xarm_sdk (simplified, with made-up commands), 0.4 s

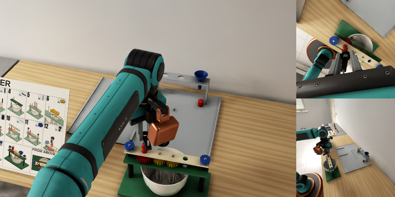R 486 -22 1072, 0 0 -100, 79 -62 0, 24. Base. Camera -219 -282 1801, 74 26 -62, 33 -94 0
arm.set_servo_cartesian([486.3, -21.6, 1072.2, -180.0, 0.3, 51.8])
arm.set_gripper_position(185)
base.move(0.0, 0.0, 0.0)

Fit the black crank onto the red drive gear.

arm.set_servo_cartesian([486.2, -21.4, 1063.1, -180.0, 0.2, 51.6])
arm.set_gripper_position(147)
base.move(0.0, 0.2, 0.0)
